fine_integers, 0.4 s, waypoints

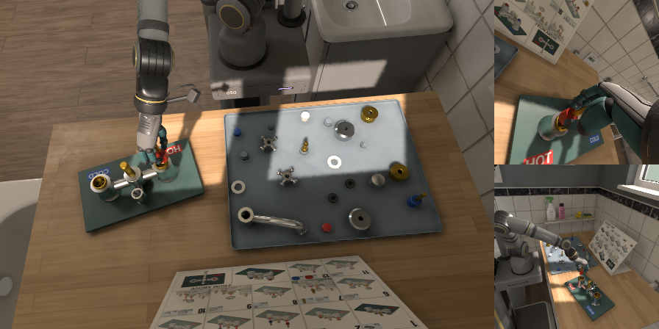R 413 -210 970, 0 0 -100, 89 -45 0, 19, tips 12 23 104, 20 54 105, 5 54 105. Base. Camera 747 -16 1600, -42 0 -91, 7 100 -3
41301,-21020,96953,26733,16430,19,1874,1226,2265,10400,2007,5392,10504,468,5407,10506,0,0,0

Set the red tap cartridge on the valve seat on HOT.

40871,-22428,96073,26747,16370,-53,401,1383,3494,10038,1904,4757,10326,459,4766,10278,8,0,-1
